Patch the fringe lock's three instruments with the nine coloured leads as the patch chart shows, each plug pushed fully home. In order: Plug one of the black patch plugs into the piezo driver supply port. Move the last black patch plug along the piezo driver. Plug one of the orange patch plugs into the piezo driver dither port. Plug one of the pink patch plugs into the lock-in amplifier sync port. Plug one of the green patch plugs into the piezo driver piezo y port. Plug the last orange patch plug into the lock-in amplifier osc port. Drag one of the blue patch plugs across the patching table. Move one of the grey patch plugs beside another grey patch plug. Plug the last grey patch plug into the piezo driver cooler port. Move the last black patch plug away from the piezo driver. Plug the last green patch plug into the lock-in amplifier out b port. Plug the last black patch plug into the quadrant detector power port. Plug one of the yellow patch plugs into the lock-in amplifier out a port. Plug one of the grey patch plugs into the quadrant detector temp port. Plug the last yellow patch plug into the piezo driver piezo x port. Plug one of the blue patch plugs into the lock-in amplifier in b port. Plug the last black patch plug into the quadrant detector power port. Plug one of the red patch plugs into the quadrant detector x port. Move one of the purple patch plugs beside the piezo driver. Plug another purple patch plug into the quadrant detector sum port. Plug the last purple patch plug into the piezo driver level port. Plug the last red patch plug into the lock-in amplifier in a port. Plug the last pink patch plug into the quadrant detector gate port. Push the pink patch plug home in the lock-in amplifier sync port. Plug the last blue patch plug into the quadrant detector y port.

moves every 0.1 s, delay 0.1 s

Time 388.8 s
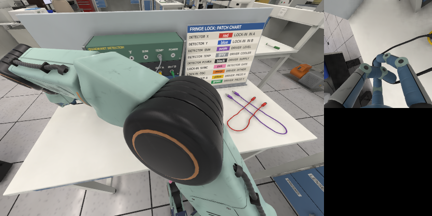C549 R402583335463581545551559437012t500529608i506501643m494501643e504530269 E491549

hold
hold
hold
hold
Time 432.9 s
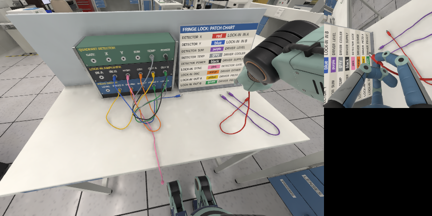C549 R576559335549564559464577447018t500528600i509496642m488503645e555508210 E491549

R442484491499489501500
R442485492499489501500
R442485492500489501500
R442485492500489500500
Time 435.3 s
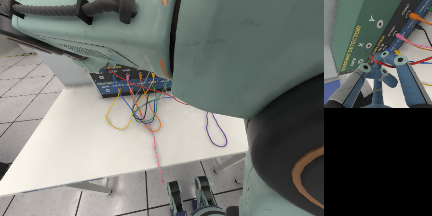C549 R445551349489565575510576436018t500528600i508494641m489505645e529515261 E491549

R500500500
hold
hold
hold
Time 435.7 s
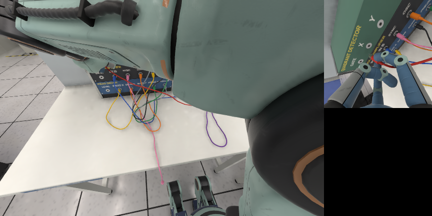C549 R445551349488565575510576436018t500528600i508494641m489506645e529515261 E491549

hold
hold
R500501501500506500500
R500502502500512500500
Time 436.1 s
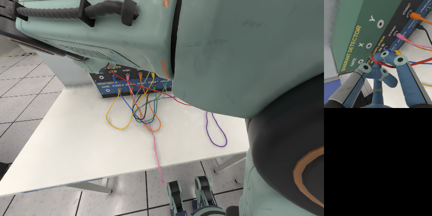C549 R445551349491565576508576436018t500528600i508494641m489506645e527515261 E491549

R499503503500515500500
R500503503501515500500
R500502505501513500500
R499502506501510500500
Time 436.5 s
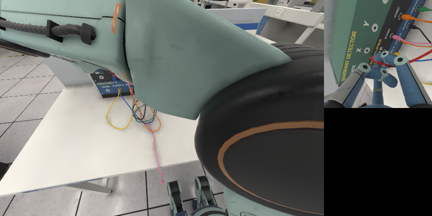C549 R445552350507564576494577436018t500528600i508494640m489506645e519520264 E491549

R500501505501506500500
hold
hold
hold
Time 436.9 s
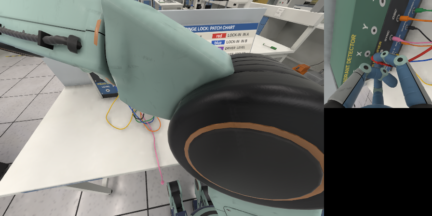C549 R445552352511564576491577437018t500528600i507493640m489506645e516521265 E491549

hold
hold
hold
hold
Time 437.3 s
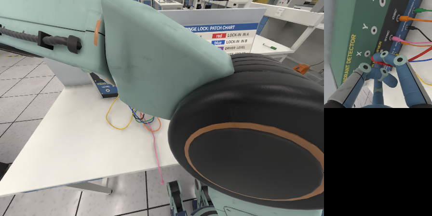C549 R445552352511564576491577437018t500528600i507493640m490507645e516521265 E491549

hold
R501500501
R501500502
R500500503
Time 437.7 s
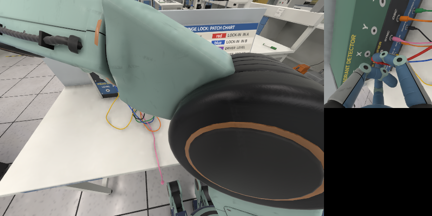C549 R445552352511564576491577437018t500528600i506492639m490508645e516521265 E491549

R499500503
R499500504
R499499504
R498499504
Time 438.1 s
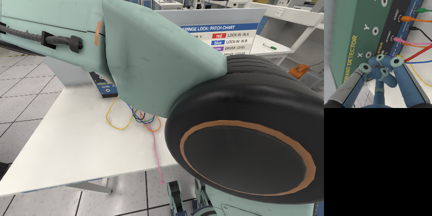C549 R445552354511564576491577437019t500528600i496488632m494510644e515522266 E491549

hold
hold
R500499501
hold
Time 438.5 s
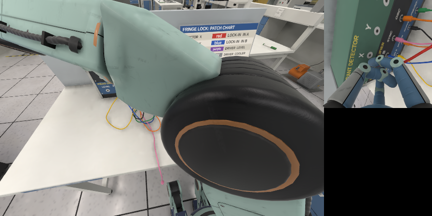C549 R445552354511564576491577437019t500528600i496489632m495510644e515522266 E491549

hold
R502499491
R505498480
R511496470
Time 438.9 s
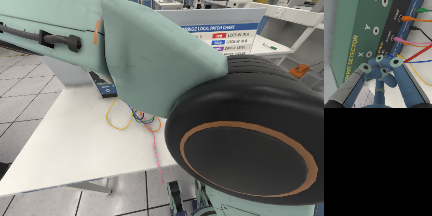C549 R446552350510563577491577437019t500528600i495489632m495510644e517520264 E491549

R517495466499501500500m513488490
R525494468498501500500m514490489
R530494471498501500500t500500501m514491489
R534495474498502500500t500500502i498509503m513492490
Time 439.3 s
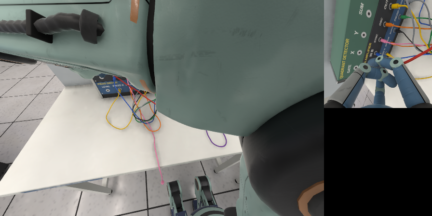C549 R455549336511564576490577437019t500528600i493489630m498511642e530514258 E491549

R537496477497503500500i500509504m510492492
R538498481496504500500i502508505m509492493
R539501484496506500500
R540504487496508500500t500500499m505494496
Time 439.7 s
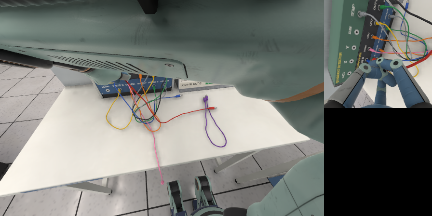C549 R472549328514567573486574435019t500529602i492492631m506511638e545510253 E491549

R541506489496509501500t500499498m507494494
R541508490496510501500m507495493
R541509490495510501500m507495494
R541508491495510501500t500500501m506495494
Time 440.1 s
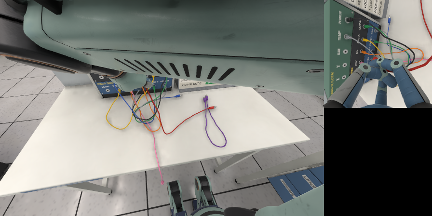C549 R490552323523571566476570433019t500528600i493492632m510511636e557509249 E491549

R540508491496510501500
R540508491496510501500
R539508492496510501500
R534507493497509500500
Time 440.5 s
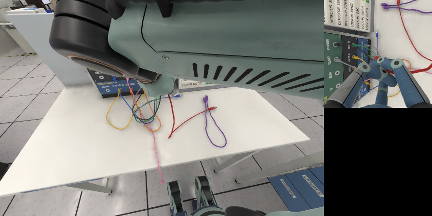C549 R508556319530575559465566434020t500528601i493493632m511512635e567509243 E491549

R526505494498507500500
R514503497
hold
hold
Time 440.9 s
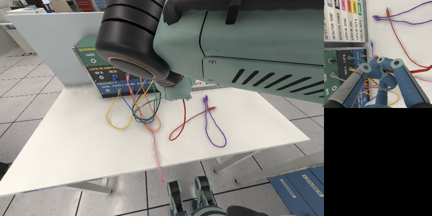C549 R515557317533576556460565435020t500528601i493493632m511512635e570509240 E491549

hold
hold
hold
R502506506499500500500
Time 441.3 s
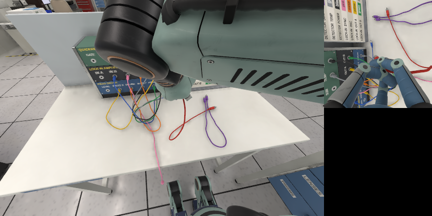C549 R515557317533576555461565435020t500528601i493493632m511512635e570509240 E491549

R505514512498499500500
R508519516498498500500
R509522519498497500500
R509524520497497501500
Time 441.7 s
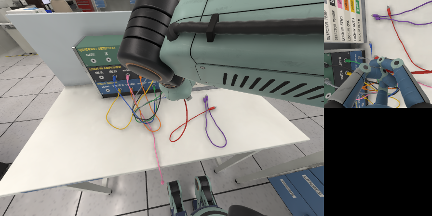C549 R518565324532578554462563432020t500528600i493493632m511512635e567508238 E491549

R509524520498497501500
R510523520498497501500
R509524520498498502500
R509524520499498502500
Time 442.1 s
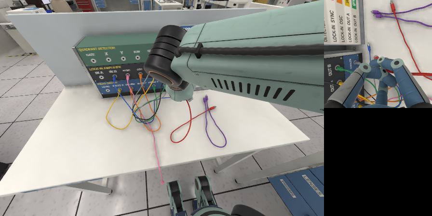C549 R522576333529581551463559428020t500528601i493493632m511512635e562507238 E491549

R509525520
R509526518499499501500
R507527516499499501500
R506529511
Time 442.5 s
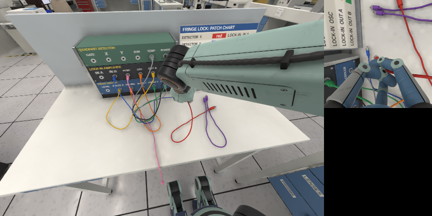C549 R526587341527582550463557426020t500528601i493493632m511512635e556507242 E491549

R504529506500500501500
R501526501
R498519496
R498510496
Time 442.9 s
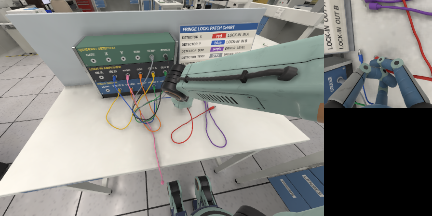C549 R526598342526582550463557426020t500528600i493493632m511512635e553508245 E491549

hold
Rm504494495
Rm507494493
Rt500500501m509494491
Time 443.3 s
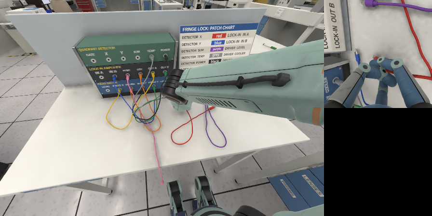C549 R526599341526582550463557426021t500528601i493492632m512512634e553508245 E491549

Ri503501503m502499499
Ri515508511m486509509
Rm485508510
Rt500500499i515511511m481501510
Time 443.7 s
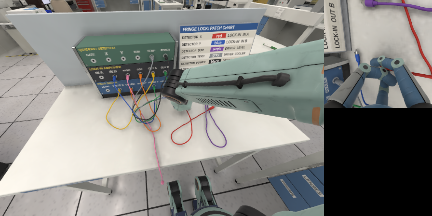C549 R526599341526582550463557426018t500528602i503497640m505518639e553508245 E491549

Rt500500498i514511508m483495507
Ri509509505m486492505
Ri506506502m490494502
Ri502503500m495496501
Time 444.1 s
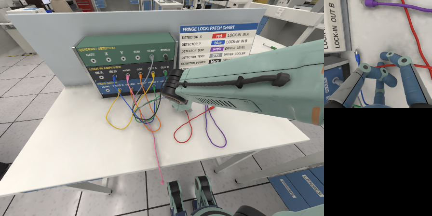C549 R526599341526582550463557426025t500528600i515508647m488511646e553508245 E491549

Rt500500501
hold
Rt500500502m499499500
hold
hold
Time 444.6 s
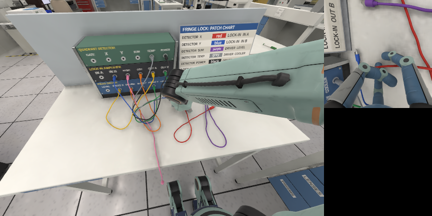C549 R526599341526582550463557426026t500528602i515509647m485509647e553508245 E491549

hold
hold
hold
hold
hold
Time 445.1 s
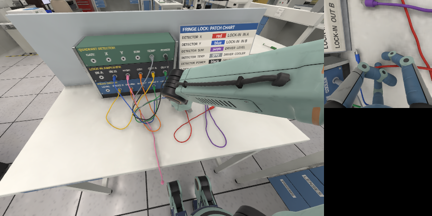C549 R526599341526582550463557426026t500528602i515509647m485509647e553508245 E491549

hold
hold
hold
hold
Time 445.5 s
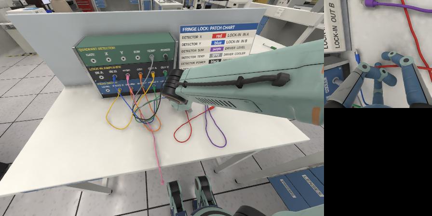C549 R526599341526582550463557426026t500528602i515509647m485509647e553508245 E491549

hold
hold
hold
R506500501
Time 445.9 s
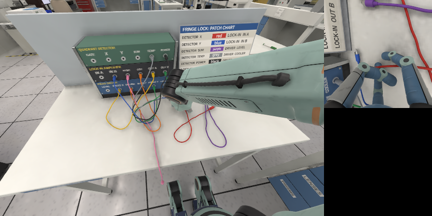C549 R526599341526582550463557426026t500528602i515509647m485509647e553508245 E491549

R513500502499500500500
R516499502
R516499502
R517499503
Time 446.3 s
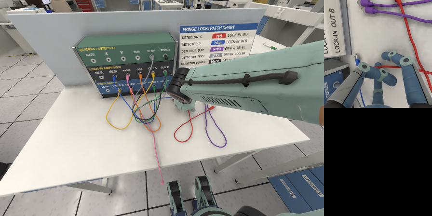C549 R531599342526583550463556426026t500528602i515509647m485509647e554507243 E491549

R517499503
R517499503
R517499502
R516500502
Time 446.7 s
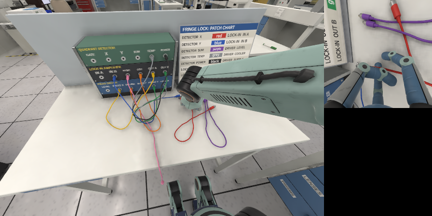C549 R539598343526583550463556426026t500528602i515509647m485509647e554507240 E491549

R513500502
R508499501
R503499500501500500500
R500500500
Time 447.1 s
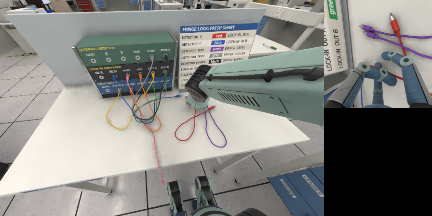C549 R543598344526583550463556426026t500528602i515509647m485509647e553507239 E491549

hold
hold
R499500501
R493499503
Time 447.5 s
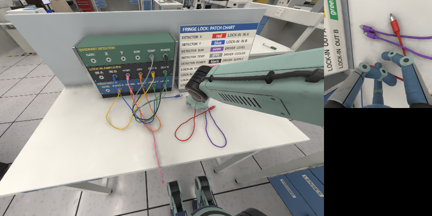C549 R543598344526583550463556426026t500528602i515509647m485509647e553507239 E491549

R487497504
R484492504
R486486502
R490482498
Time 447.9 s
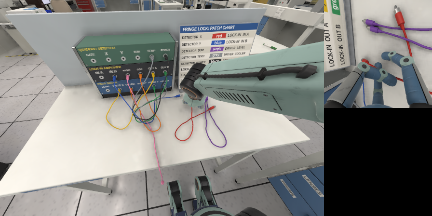C549 R538596346526582550463557426026t500528602i515509647m485509647e554507241 E491549

R495479495
R499479491
R501481488
R501483488
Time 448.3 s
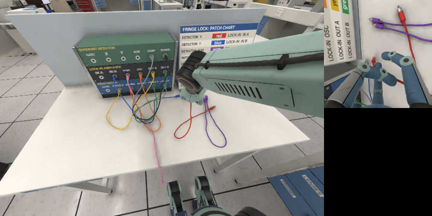C549 R536587343526582551463557426026t500528602i515509647m485509647e557507236 E491549

R501486490
R501491494
hold
hold
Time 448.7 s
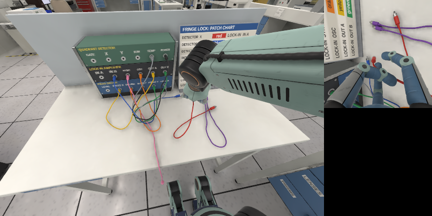C549 R536582339526582551463557426026t500528602i515509647m485509647e559507233 E491549

hold
hold
hold
hold
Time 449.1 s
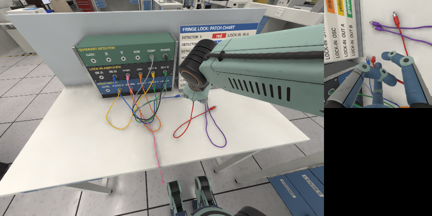C549 R536582339526582550463557426026t500528602i515509647m485509647e559507233 E491549

hold
hold
hold
R499507496500497500500
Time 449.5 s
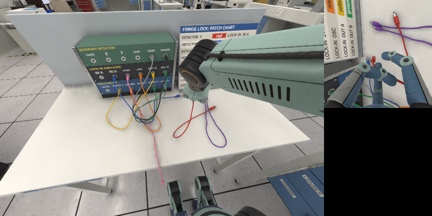C549 R536582339526582550463557426026t500528602i515509647m485509647e558507233 E491549

R498514492500495500500
R497517489500493500500
R497517488500492500500
R496517488500492500500
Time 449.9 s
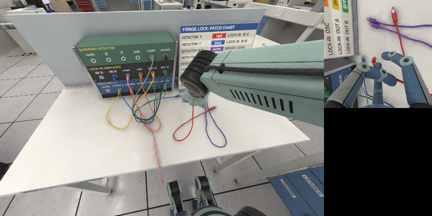C549 R535588336522582552469557423026t500528602i515509647m485509647e560507230 E491549

R495517488500492500500
R495516488500492500500
R496513489499492500500
R498508493
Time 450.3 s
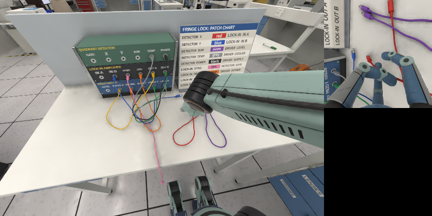C549 R533595330515582555479557420026t500528602i515509647m485509647e562507227 E491549

hold
hold
hold
R500500500
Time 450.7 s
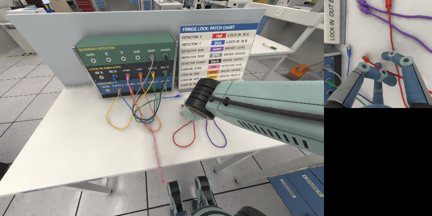C549 R533596329514583554481556419026t500528602i515509647m485509647e562507226 E491549

hold
hold
R500499500501500501500
hold
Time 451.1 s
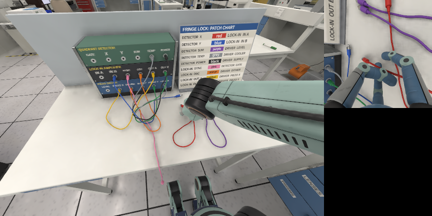C549 R533596329514583554481556420026t500528602i515509647m485509647e562507226 E491549

hold
hold
hold
hold
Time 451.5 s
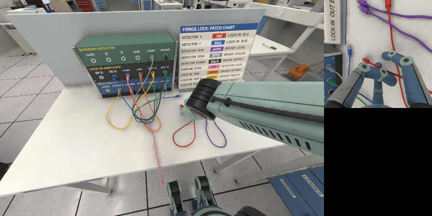C549 R533596329513582555481557420026t500528602i515509647m485509647e562507226 E491549

Rm490505500
hold
Rm490505500
Rm489507500
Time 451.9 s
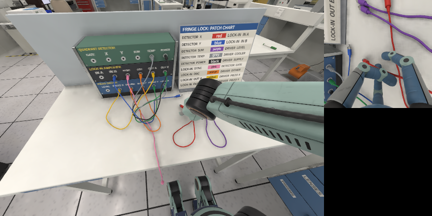C549 R533596329513582555481557420032t500528602i515509647m478513647e562507226 E491549

Rm488507500
Rm488507500
Rm491505500
hold
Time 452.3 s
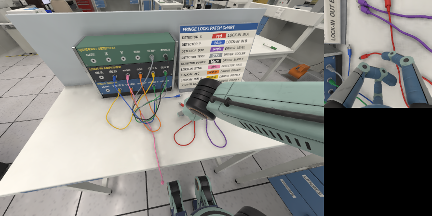C549 R533596329513582555481557420041t500528602i515509647m465520647e562507226 E491549

hold
hold
hold
hold
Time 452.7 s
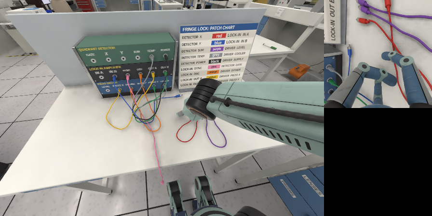C549 R533596329513582555481557420044t500528602i515509647m462522647e562507226 E491549

hold
hold
hold
hold
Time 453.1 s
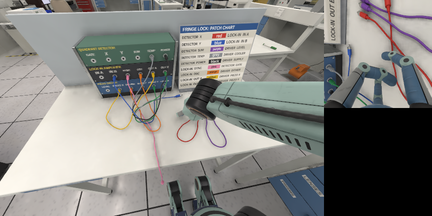C549 R533596329513582555481557420044t500528602i515509647m462522647e562507226 E491549

R503491503502498500500
R507484507503497500500
R513487513504497499500
R519494520506497499500
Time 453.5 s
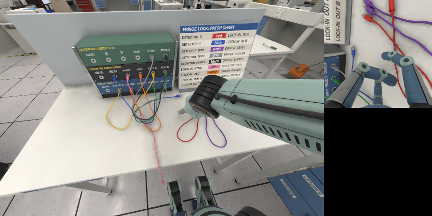C549 R535592332512581558483559421044t500528602i515509647m462522647e561507223 E491549

R522499523506498499500
R522500523506498498500
R520501521506498498500
R517501518505498498500
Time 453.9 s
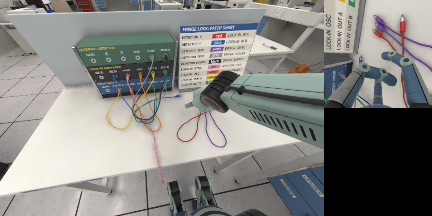C549 R545591342511575565487566426044t500528602i515509647m462522647e555507225 E491549

R510500510
hold
R501500500501500500500
hold
